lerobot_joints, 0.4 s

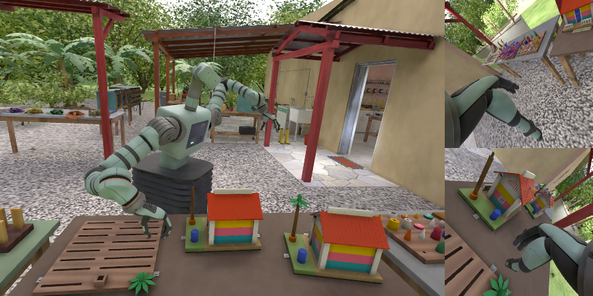R joints -16 51 54 101 128 -110 -17, 296 -561 831, 0 1 -100, 83 56 1, 28, tips 12 19 105, 20 60 105, 5 59 105. L joints 41 137 -24 129 119 -45 49, 435 353 1020, 0 0 -100, -100 0 0, 81, tips 13 10 103, 18 -89 104, 3 -90 105. Torso joints 157. Base. Camera 679 -1042 1280, -35 90 -27, 92 38 6
{"right_j1.pos": -16.5, "right_j2.pos": 51.3, "right_j3.pos": 54.0, "right_j4.pos": 101.2, "right_j5.pos": 128.4, "right_j6.pos": -110.4, "right_j7.pos": -17.3, "right_grip.pos": 34, "right_thumb_x.pos": 12.5, "right_thumb_y.pos": 19.2, "right_thumb_z.pos": 104.8, "right_index_x.pos": 20.3, "right_index_y.pos": 59.6, "right_index_z.pos": 105.5, "right_middle_x.pos": 5.0, "right_middle_y.pos": 59.3, "right_middle_z.pos": 105.1, "left_j1.pos": 40.7, "left_j2.pos": 137.0, "left_j3.pos": -23.9, "left_j4.pos": 129.4, "left_j5.pos": 119.1, "left_j6.pos": -45.1, "left_j7.pos": 49.4, "left_grip.pos": 100, "left_thumb_x.pos": 12.7, "left_thumb_y.pos": 10.3, "left_thumb_z.pos": 103.3, "left_index_x.pos": 17.8, "left_index_y.pos": -89.0, "left_index_z.pos": 104.3, "left_middle_x.pos": 3.4, "left_middle_y.pos": -89.5, "left_middle_z.pos": 105.2, "t1.pos": 156.7, "forward.pos": 0.0, "left.pos": 0.0, "turn_left.pos": 0.0}

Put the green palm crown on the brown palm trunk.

{"right_j1.pos": -9.9, "right_j2.pos": 48.5, "right_j3.pos": 54.3, "right_j4.pos": 88.0, "right_j5.pos": 115.6, "right_j6.pos": -106.5, "right_j7.pos": -21.7, "right_grip.pos": 34, "right_thumb_x.pos": 12.4, "right_thumb_y.pos": 19.3, "right_thumb_z.pos": 104.8, "right_index_x.pos": 20.3, "right_index_y.pos": 59.7, "right_index_z.pos": 105.4, "right_middle_x.pos": 5.0, "right_middle_y.pos": 58.8, "right_middle_z.pos": 105.2, "left_j1.pos": 40.5, "left_j2.pos": 137.0, "left_j3.pos": -23.9, "left_j4.pos": 129.4, "left_j5.pos": 118.9, "left_j6.pos": -45.1, "left_j7.pos": 49.5, "left_grip.pos": 100, "left_thumb_x.pos": 12.7, "left_thumb_y.pos": 10.3, "left_thumb_z.pos": 103.3, "left_index_x.pos": 17.8, "left_index_y.pos": -89.0, "left_index_z.pos": 104.3, "left_middle_x.pos": 3.5, "left_middle_y.pos": -89.5, "left_middle_z.pos": 105.2, "t1.pos": 157.1, "forward.pos": 0.0, "left.pos": 0.0, "turn_left.pos": 0.0}
